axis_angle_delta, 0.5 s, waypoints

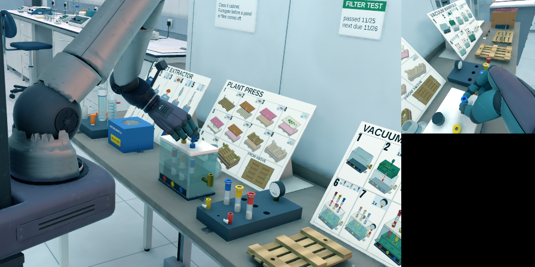R 558 85 962, 68 -10 -73, -15 -99 0, 2, tips 15 34 124, 16 57 125, 7 45 63, -10 43 56, -22 42 50. Base. Camera -375 -707 1340, 74 61 -29, 65 -76 7

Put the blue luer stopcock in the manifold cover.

position: 0.0 0.0 -0.5; rotation: 0.23 -0.32 0.92 3.1; gripper: 0.0; thumb: 0.1 1.0 -0.3; index: 0.2 -1.1 -0.4; middle: 0.0 -0.1 0.0; ring: 0.0 -0.1 0.0; little: 0.1 0.0 0.0
base: 0.0 0.0 0.0
